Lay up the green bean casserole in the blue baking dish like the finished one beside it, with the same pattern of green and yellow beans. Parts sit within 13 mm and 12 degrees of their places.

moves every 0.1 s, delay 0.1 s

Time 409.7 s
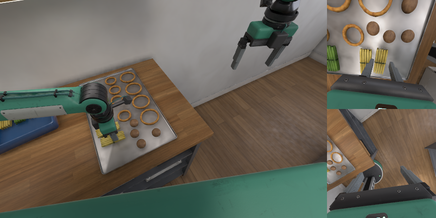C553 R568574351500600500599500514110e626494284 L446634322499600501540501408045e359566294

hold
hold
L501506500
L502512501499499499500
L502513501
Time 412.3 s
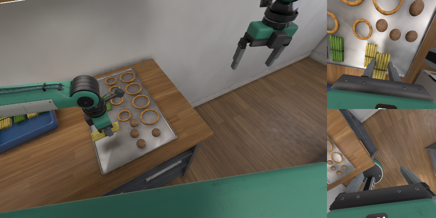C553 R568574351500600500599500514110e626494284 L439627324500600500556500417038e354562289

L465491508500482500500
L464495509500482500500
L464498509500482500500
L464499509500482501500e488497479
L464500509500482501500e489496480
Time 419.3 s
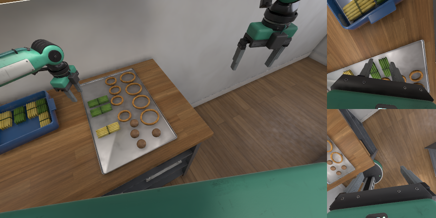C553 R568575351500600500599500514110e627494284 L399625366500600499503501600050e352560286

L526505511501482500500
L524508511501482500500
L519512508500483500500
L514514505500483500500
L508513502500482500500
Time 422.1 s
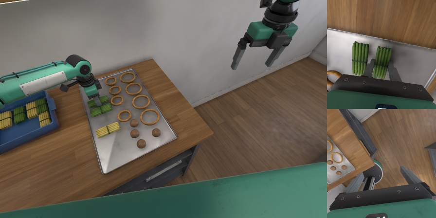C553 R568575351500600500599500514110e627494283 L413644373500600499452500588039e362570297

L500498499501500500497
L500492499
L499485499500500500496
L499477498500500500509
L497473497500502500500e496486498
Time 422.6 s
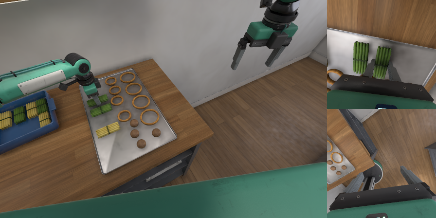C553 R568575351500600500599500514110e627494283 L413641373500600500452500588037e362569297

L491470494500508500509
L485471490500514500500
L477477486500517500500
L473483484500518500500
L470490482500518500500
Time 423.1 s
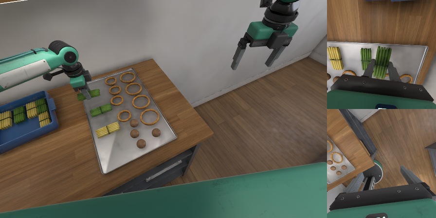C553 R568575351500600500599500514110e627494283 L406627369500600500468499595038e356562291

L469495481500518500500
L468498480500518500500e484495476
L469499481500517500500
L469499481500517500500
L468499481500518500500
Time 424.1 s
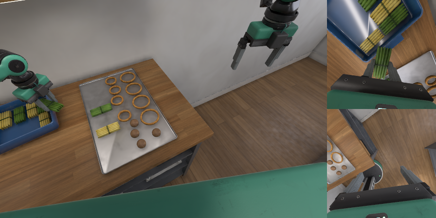C553 R568574351500600500599500514110e627494284 L371625349500600501537499593038e339559260

L469499481500518500500
L469500481500518500500e494495479
L470501481500518501500
L473504483500518501500
L478506486500518500500
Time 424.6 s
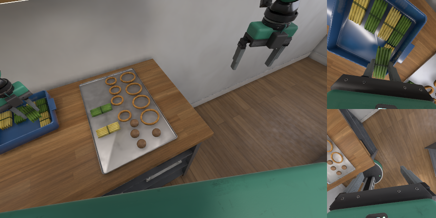C553 R568575352500600500599500514110e627494284 L356625340500600501563499578038e336558250

L485508491500517500500
L491508494500516500500
L496506497500510501500
L500502498500504501500
L502500499
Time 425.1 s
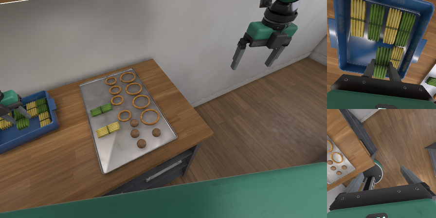C553 R568575352500600500599500514110e627494284 L349630336500600501583500556038e335559245

L501499499
hold
hold
L502507499500500499500
L503516499500501499500
L503520499
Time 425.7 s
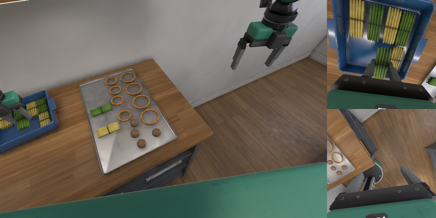C553 R568575352500600500599500514110e627494284 L349631336500600500583500556038e335559245

L501518499
L501516499
L501513499
L501509499
L501505499500500500510
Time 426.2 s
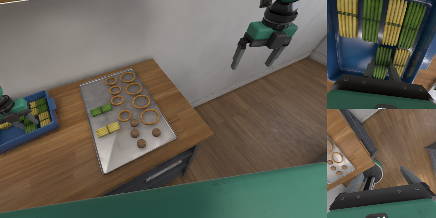C553 R568575352500600500599500514110e627494284 L349641336501600500583499555038e336562247

L501502499500500500504
L501500499500500500497
hold
hold
L500498500500500500497
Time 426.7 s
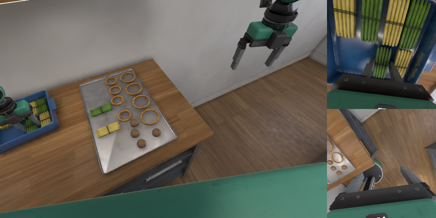C553 R568575352500600500599500514110e627494284 L350643336501600500583499555045e336562247

hold
L501499499
hold
hold
L500492499500500501500
L500484499
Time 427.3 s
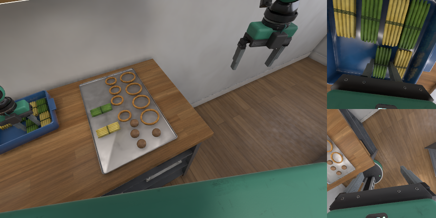C553 R568575352500600500599500514110e627494284 L350643336501600500583500555042e336562247

L501477499
L502473499
L508471499
L516472499500501500512e500493503
L526479498499508500500e500493504
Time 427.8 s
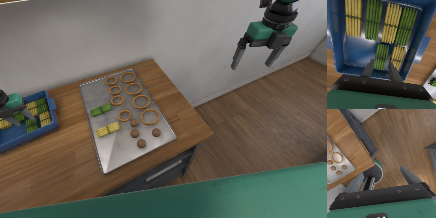C553 R568575352500600500599500514110e627494284 L351631336500600500583500555042e335560245

L532486498500515500500e501495507
L535492498500518500500
L536496498500518500500
L537499497500518500500
L537499497500519500500
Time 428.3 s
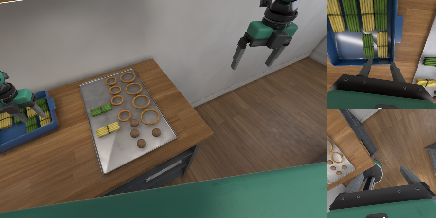C553 R568574352500600500599500514110e627494284 L369625335499600500595501530054e336558250

L536499497500519500500
L537499498500518500500
L536499498500518500500
L536499498500519500500
L536499497499519499500e507499522
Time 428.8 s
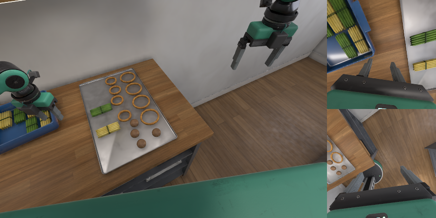C553 R568574352500600500599500514110e627494284 L386625334499600500600501499054e338559256

L537499497499518499500
L537499498500518500500
L536500498501518500500
L536499497500518500500
L536499497500518500500
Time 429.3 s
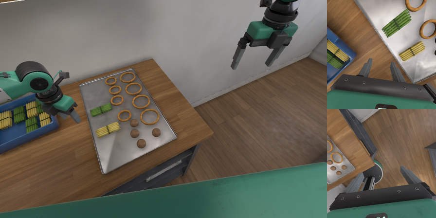C553 R568574351500600500599500514110e627494284 L406625333499600500594501465054e342559267

L536500498500519499500
L536501498500519499500e515501527
L536504497500518500500e516500528
L534507497500518500500
L529511498500518500500
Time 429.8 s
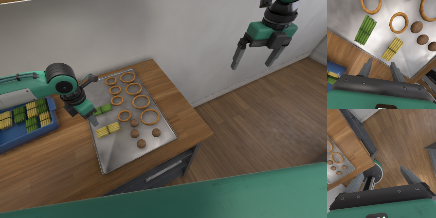C553 R568575351500600500599500514110e627494284 L425626332499600500576500435054e349560281

L521514498500518499500
L512515498500518499500
L505512499500517500500
L502507499501511500500
L500504499
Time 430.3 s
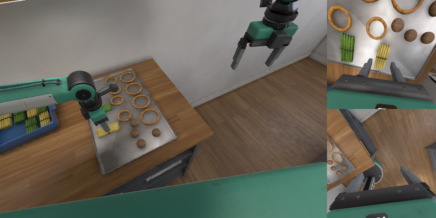C553 R568574351500600500599500514110e627494284 L435633332499600499551500414054e354564289

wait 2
L500499499
hold
L500500499500500500497
L500508498499500500496
L500516498499501499500
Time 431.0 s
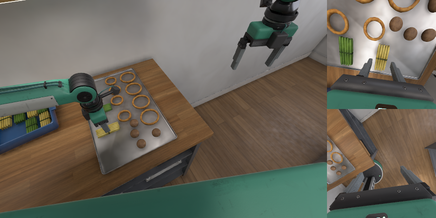C553 R568574351500600500599500514110e627494284 L435634332499600500548500412050e354565289

L500518499500501499497
L500517499
L500513499500500500497
L500508499e502502502
L500504499501500500497e501500501
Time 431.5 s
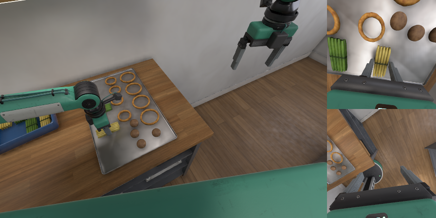C553 R568574351500600500599500514110e627494284 L435643332500600499547499412044e355569289

Le501500501
L499500499500500500497
L499499499
L500497499
L500491499
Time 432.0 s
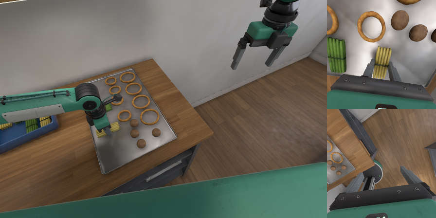C553 R568574351500600500599500514110e627494284 L435644332500600500547500412039e355569289

L500483499
L498475499
L495469499500498500500
L485468499500492500500
L474471498500486500500
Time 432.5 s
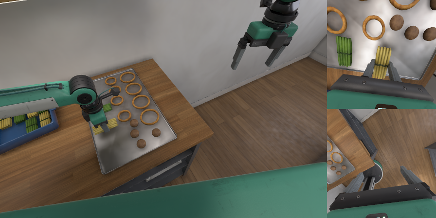C553 R568574351500600500599500514110e627494284 L434634332500600500548500412038e353565288

L465479497500482500500e483488474
L461487497500481500500e482491470
L459493497500481500500e483494469
L458497498500482501500
L457499498500482501500
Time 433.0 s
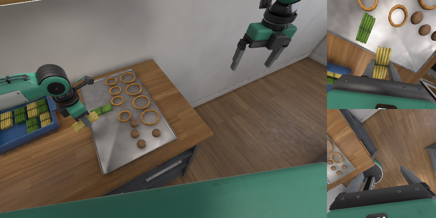C553 R568575351500600500599500514110e627494284 L416625331501600500573500431038e344560273

L458499498500481500500
L458499497500481500500
L458499497500482501500
L458499497500482501500
L459499498500482500500
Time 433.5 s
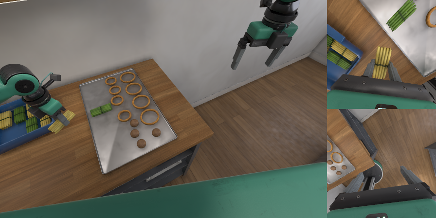C553 R568574352500600500599500514110e627494284 L393624330500600500592500460038e338559257

L458499498500481500500e495495480
L458499497500481501500
L458499497500481501500
L459499497500482500500
L459499498500482500500
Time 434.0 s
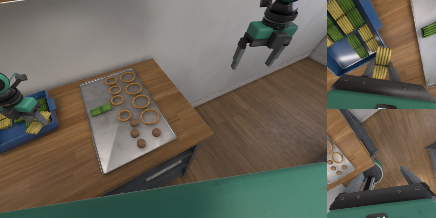C553 R568574352500600500599500514110e627494284 L368624329500600499600500497038e335557243

L459499498500482501500
L459500497500482501500
L459501497500481500500
L464503498500481500500
L470505498500482501500
